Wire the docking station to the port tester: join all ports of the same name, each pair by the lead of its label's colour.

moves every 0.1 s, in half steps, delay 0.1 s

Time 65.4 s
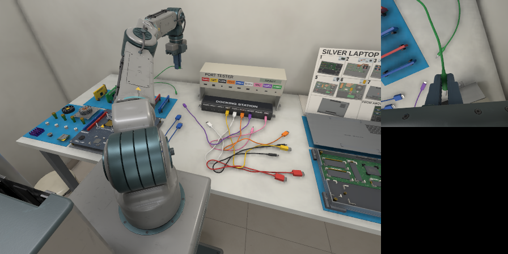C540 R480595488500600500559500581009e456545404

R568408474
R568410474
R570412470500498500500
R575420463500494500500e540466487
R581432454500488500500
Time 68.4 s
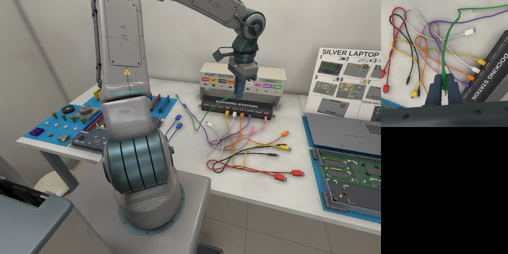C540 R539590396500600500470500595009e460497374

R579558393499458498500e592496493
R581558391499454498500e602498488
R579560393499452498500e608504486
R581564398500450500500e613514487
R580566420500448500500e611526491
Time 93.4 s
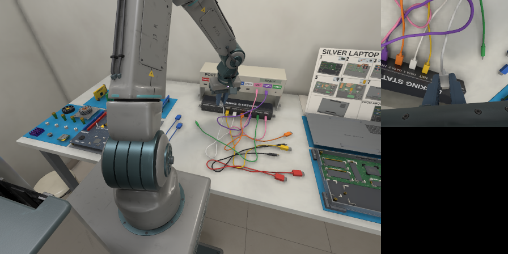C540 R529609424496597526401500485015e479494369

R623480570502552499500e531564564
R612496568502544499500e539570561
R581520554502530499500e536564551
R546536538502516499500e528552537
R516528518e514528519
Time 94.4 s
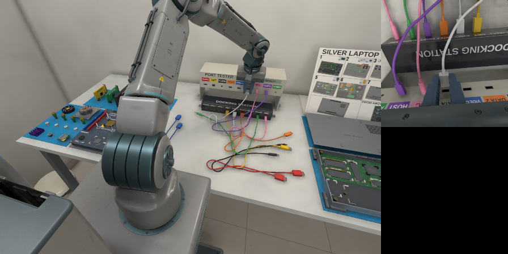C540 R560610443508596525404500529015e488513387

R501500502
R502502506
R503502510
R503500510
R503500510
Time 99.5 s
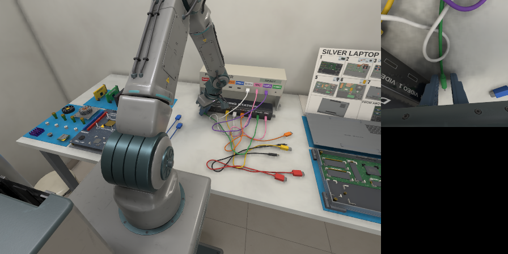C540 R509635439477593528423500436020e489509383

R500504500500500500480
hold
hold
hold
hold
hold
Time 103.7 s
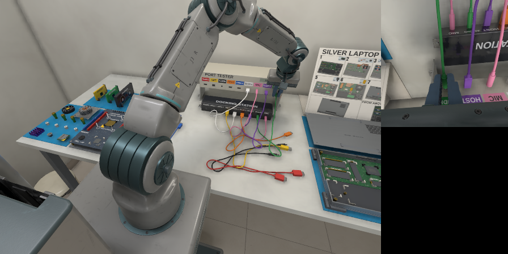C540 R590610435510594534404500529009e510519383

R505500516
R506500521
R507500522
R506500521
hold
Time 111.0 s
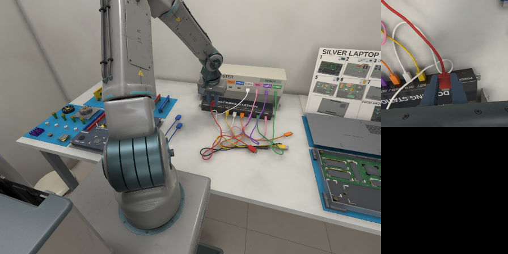C540 R519617431510597523408501539019e463500377

R502574509501488502500
R502538503
R502514499
hold
hold
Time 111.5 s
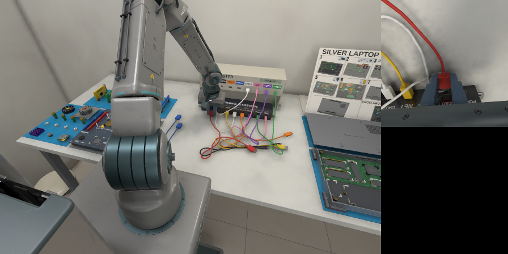C540 R519632434507597525404499529019e472507384

hold
R487500502
R469500506
R458500507
R460500507
R475500504
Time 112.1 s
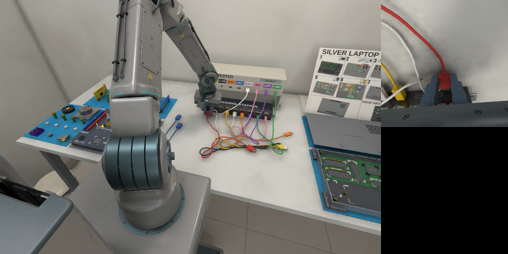C540 R514632434507597525404500529019e469507384

R491500502
hold
hold
hold
R497500500
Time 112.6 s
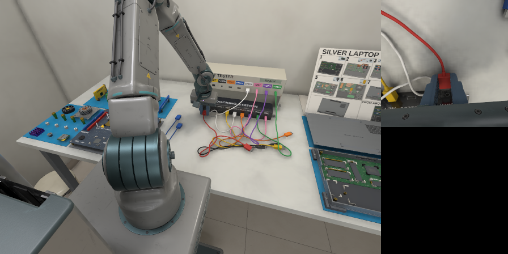C540 R511632435507597525404499529019e467506384

R489498496
R478498491
R470498487
R472500489
R480500493
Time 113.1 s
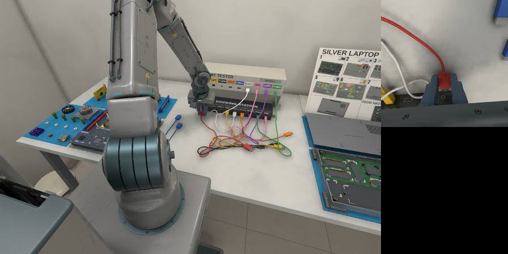C540 R507632433507597525404500529019e466505382

hold
hold
hold
R511482502
R524466502e488490491
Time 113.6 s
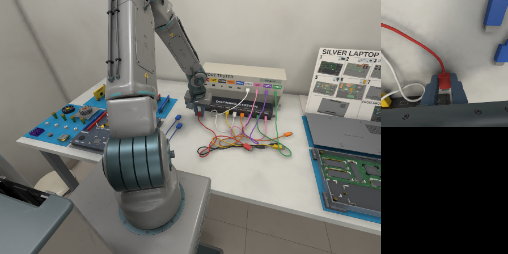C540 R505632433507597525404499529019e464504381

R542470503
R557490502
R568506504
R564510505
R541522501
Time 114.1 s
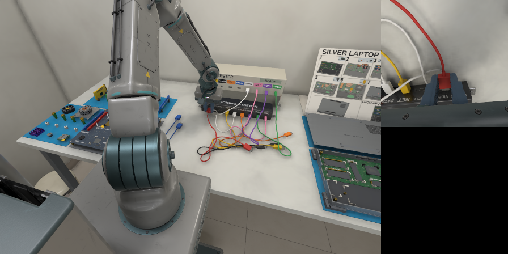C540 R517628433507597525404499529019e468504382

R518534501
R506532501
R502520499
R498508494
R493504488
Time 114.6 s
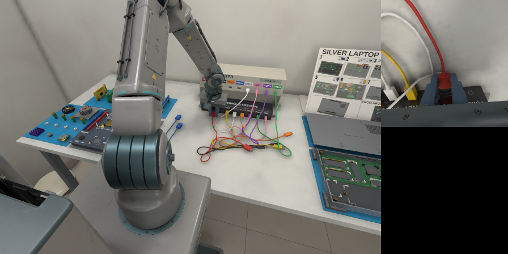C540 R521634434507597525404500529019e474508385

R486504475
R478504461
R473504455
R473504455e500480480
R475502456e500480480
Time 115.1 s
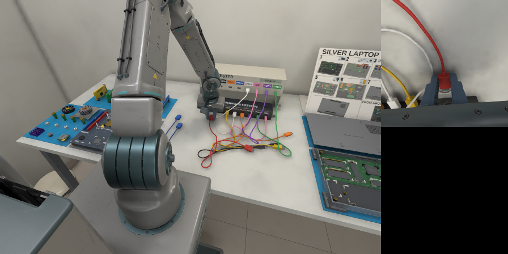C540 R518634427507597525404500529019e476504382

R477498460e503480478
R485484476e494478479
R496466495e477480482
R500456507e465482484
R502458509499500498500e468484484
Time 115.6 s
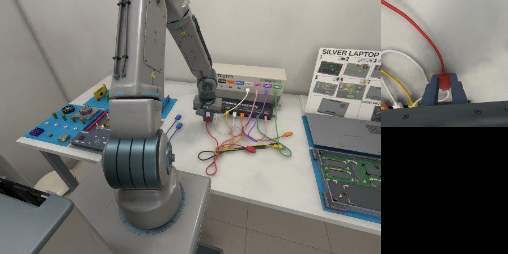C540 R513631420507597525404499529019e474499377

R501474504e480490487
R501488502e492496496
hold
hold
hold
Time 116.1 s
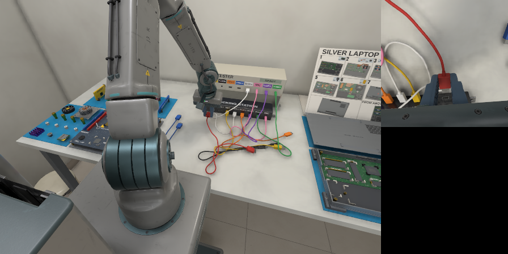C540 R514625421507597524404500529019e470497374

R510502523
R518504547
R524510562501500502500
R523518560
R517528540
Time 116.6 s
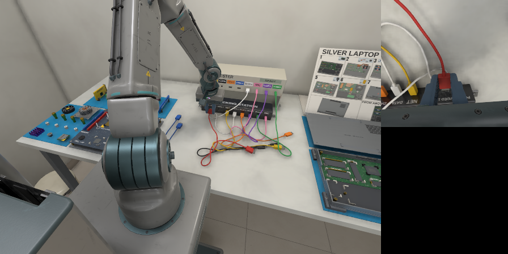C540 R517627430507597524404500529019e470501379

R507536520
R502526506
hold
hold
hold
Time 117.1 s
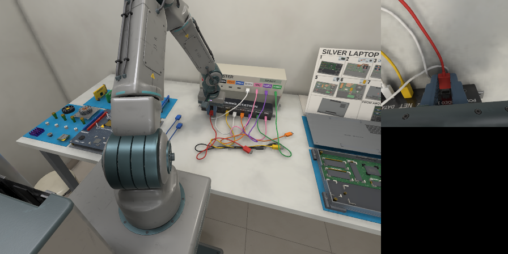C540 R519632434507597525404499529019e473507384

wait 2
R502498503
R503498508
R504498509
R503500510
R503500510
R504498512
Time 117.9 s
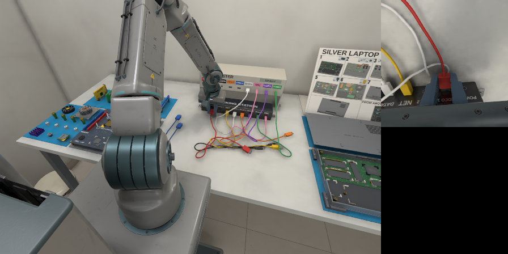C540 R519632436507597525404499529019e472508385

R505500514e493508508
R506500518
R506500521
R507500522
R508500524
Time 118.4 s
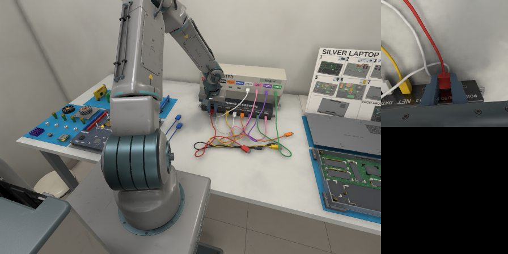C540 R520632437506597524404499529019e471510387

R506500521
hold
hold
R502500509
R500500500
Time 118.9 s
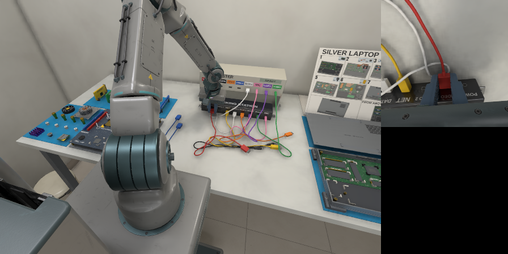C540 R520632438506597523404499529019e471510387

R499500498
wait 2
R499498498
hold
R500498500500500500510
R500498500500500500507
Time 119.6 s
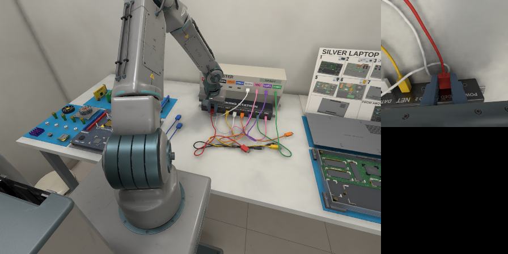C540 R520632438507597525404499529019e472509386

hold
R501498502
R501490502
R500478500
R483466498500500500508
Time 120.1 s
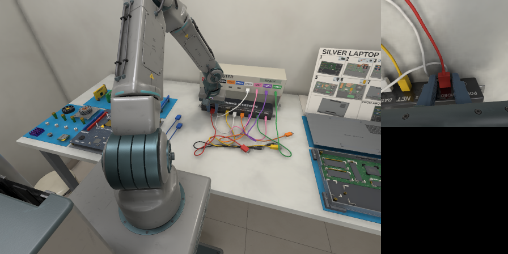C540 R520632438507597525404499529026e471509386

R456456491
R416460486500504500500
R382476479500508500500e413468458
R362494477499510498500e400478458
R359502476499508498500e400486458
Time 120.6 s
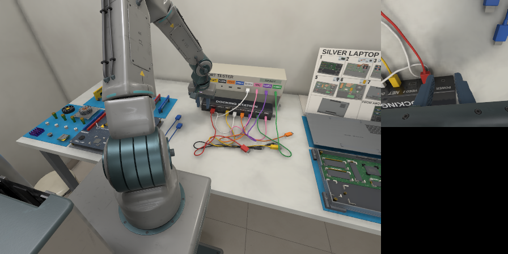C540 R505623435507597525405499532034e459501378

R380508478499506498500e417494467
R410520483500504500500e444504482
R447522490
R476516495
hold
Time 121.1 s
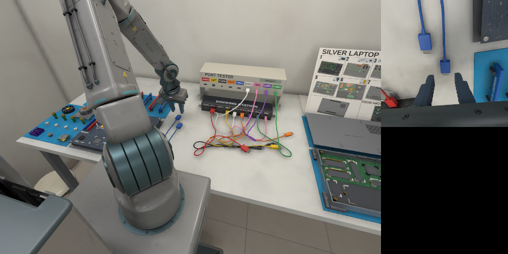C540 R478626431510597524407500536034e441500372

hold
hold
R504514502500506500500
R506530501500510500500
R506540501
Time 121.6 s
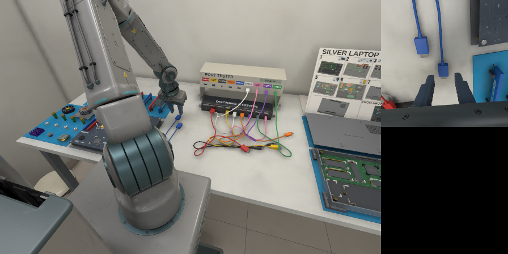C540 R478627430510597524407500537034e441501372

R503534500
R502526499
R500518500
hold
hold
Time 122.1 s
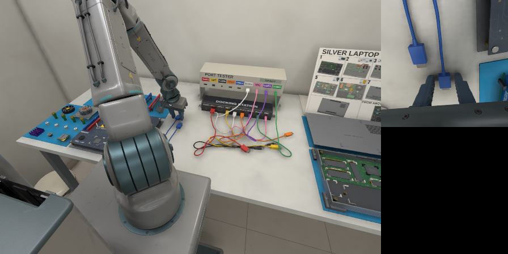C540 R479635431511597524408500540034e445505378

R502502499
R502502499500500500466
hold
hold
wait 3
R516472501
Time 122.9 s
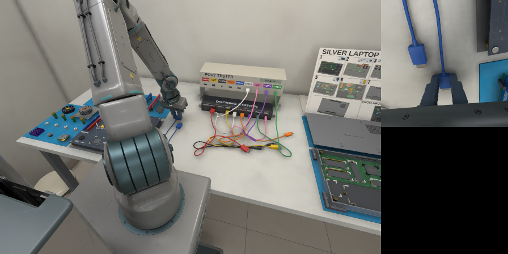C540 R478635431510596524408500540019e446504378

R536444501500498500500
R578440501500494500500e530474483
R617462499500492500500e569484505
R642482503500490500500e594496522
R645492503500490500500e601506524
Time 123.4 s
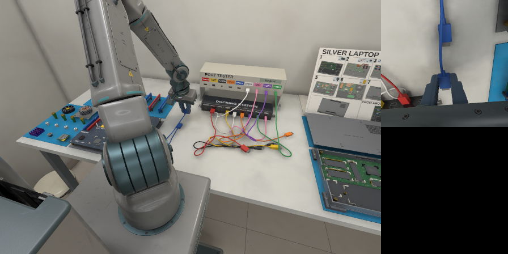C540 R492626431510597524407500537019e451500375

R640504502500490500500e599518528
R628516501500492500500e592526528
R591534501500494500500e575532529
R551542501e552530526
R517532502e526520515
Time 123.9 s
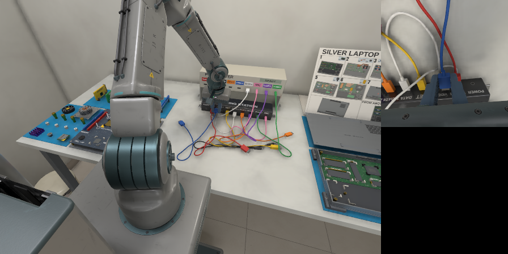C540 R525628431507597524405500530019e475505382

Re509508506
hold
hold
hold
R501500502
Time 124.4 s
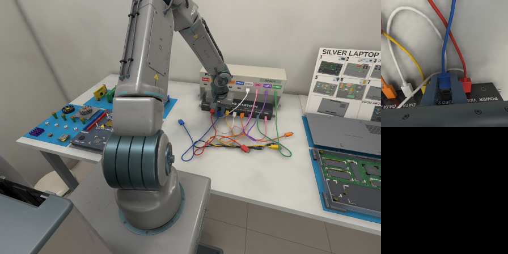C540 R527632431508597525405500530019e478507384

R501502504
R502502509
R501502512
R501500512
R504500512
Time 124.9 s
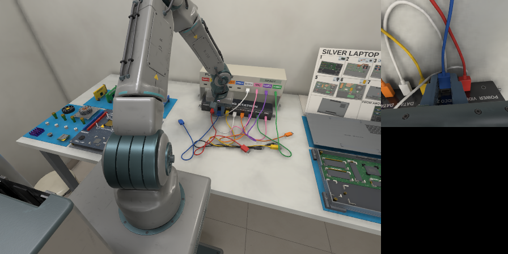C540 R528632433507597525405500530019e478508385

R504500512
R505500514
R505500516
R506500521
R507500522
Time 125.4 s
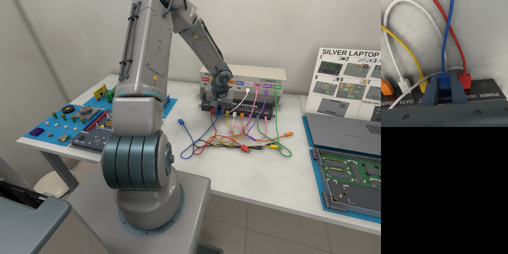C540 R528632434507597523405500530019e477510386

R508500527504498499500
R508500527
hold
hold
R502500509
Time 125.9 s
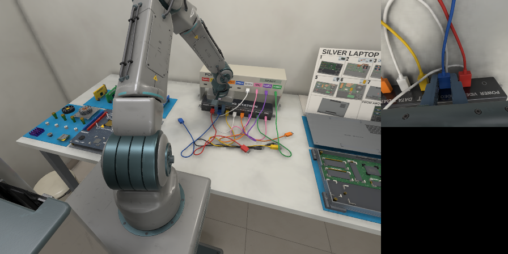C540 R528632435506597523404499529019e477511387

R499500498
R498500497
hold
Re494502502
hold
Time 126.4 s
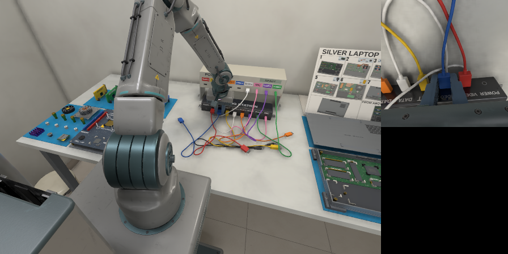C540 R528632435507596525404500529019e478509386

hold
hold
R499500498500500500510
R500500500500500500507
R500498500
R500494500
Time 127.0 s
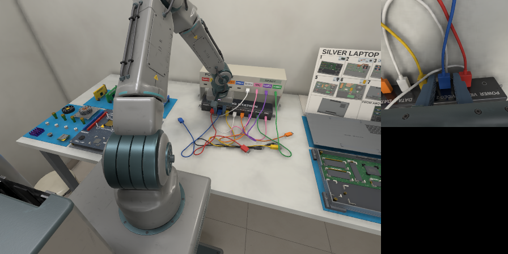C540 R528632435508596525404500529027e477510386

R500484500
R496472498500500500508
R479462496500494500500
R453458491500484500500
R420468483500466500500
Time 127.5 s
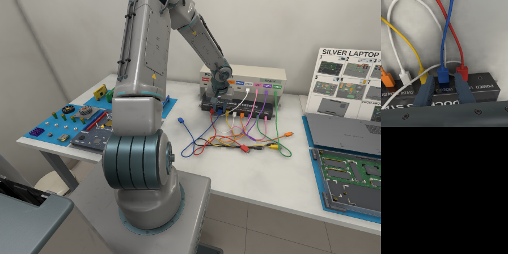C540 R527627435507596525404500528034e475506384

R392482476500448500500
R380494473500436500500e483460458
R375498471500432500500
R380502473500438500500
R391506475498448501500
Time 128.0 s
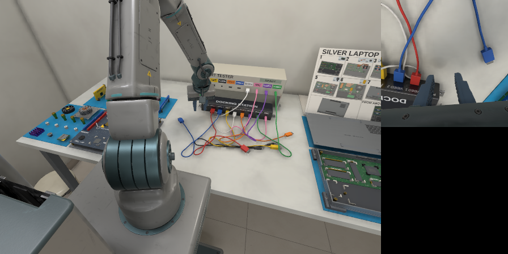C540 R501623429496596526401500484034e470496373

R418516481498466501500
R446522488500482500500
R474518492500494500500
hold
hold
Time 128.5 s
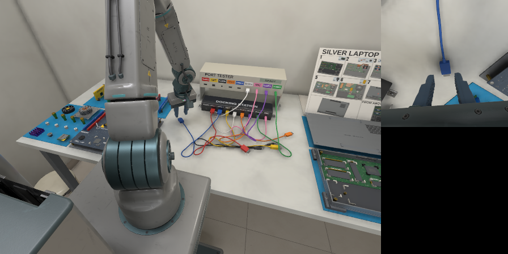C540 R483626425489596524409500458034e469494371

hold
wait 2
R500516500500494500500
R499532498498490501500
R502540499
R502536499
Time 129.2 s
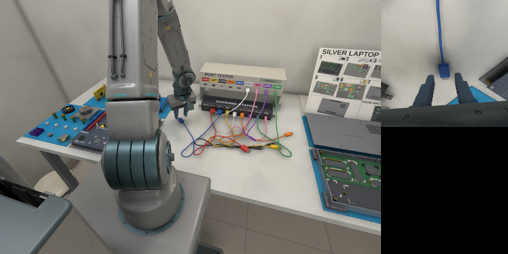C540 R482629425488597523411500455034e471496373

R500526500
R499518498
R500508500
hold
R500504500499500498500
